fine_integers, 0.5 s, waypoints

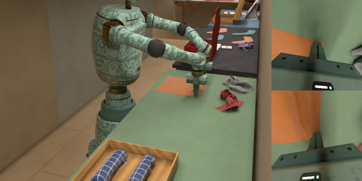R 558 -142 813, 1 0 -100, 100 0 1, 2. L 555 127 813, 0 -1 -100, 100 -2 0, 4. Base. Camera 803 -1813 1512, -32 87 -38, 94 35 0
55818,-14168,81344,22125,22169,43,153,55528,12714,81328,22408,21927,-22,410,0,0,0

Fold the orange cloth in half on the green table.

55806,-14168,81078,22118,22187,0,0,55278,12852,80970,22411,21930,-28,0,-3,-3,-2
